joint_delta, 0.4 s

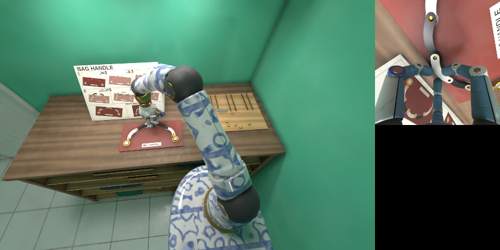R joints -25 48 13 82 -12 51 -79, 518 295 30, -1 0 -100, -48 88 1, 19, tips 0 -18 132, 16 8 132, -15 9 132. Torso joints 519. Base. Head -6 56. Camera 11 144 712, 56 -6 -82, -10 -99 0

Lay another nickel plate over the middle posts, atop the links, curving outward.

R499510498502498488502485t500502498i496498498m501501500 B500500500
